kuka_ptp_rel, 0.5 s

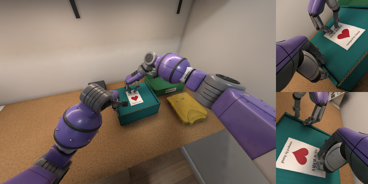R joints 99 14 -77 56 106 -68 -64, 569 35 129, -1 4 -100, -12 99 4, 13, tips 15 33 124, 22 61 125, 4 61 126, -13 62 122. L joints 45 20 -28 130 8 -106 37, 451 113 130, 0 0 -100, -100 -4 0, 18, tips 15 -30 124, 21 -63 125, 4 -63 125, -13 -64 122. Torso joints 434. Base. Head 0 46. Camera 165 0 538, 70 0 -72, 0 -100 0

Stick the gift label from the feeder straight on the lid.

R: PTP_REL {A1 -0.29, A2 1.39, A3 -0.10, A4 2.76, A5 -0.38, A6 0.49, A7 1.36}
R: GRIP(14.3)
L: SET_thumb({thumb_x -0.6, thumb_y 0.1, thumb_z -0.7})
L: SET_index({index_x 0.0, index_y -1.2, index_z -0.2})
L: SET_middle({middle_x 0.0, middle_y -0.6, middle_z 0.0})
